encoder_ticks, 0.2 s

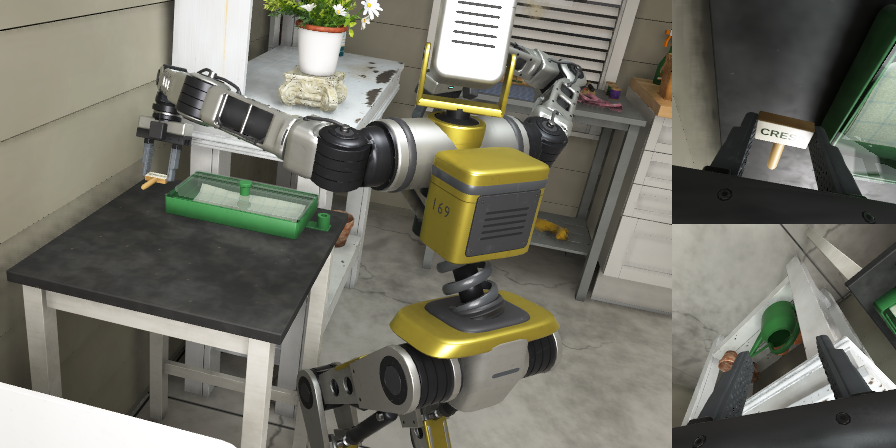R joints 112 53 -75 131 106 -97 64, 333 -157 223, 29 8 -95, -29 96 0, 60. L joints 98 33 -114 44 -81 97 -34, 546 387 57, -23 21 -95, -67 -74 0, 49. Torso joints 229. Base. Camera -827 746 609, 78 -47 -41, -47 -87 12
3325,2650,1191,3540,3257,942,2779,60,3163,2418,753,2547,1126,3152,1667,49,229,0,0,2048

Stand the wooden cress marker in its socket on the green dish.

3326,2650,1192,3540,3257,942,2780,60,3213,2472,783,2643,1155,3178,1668,39,228,0,0,2048
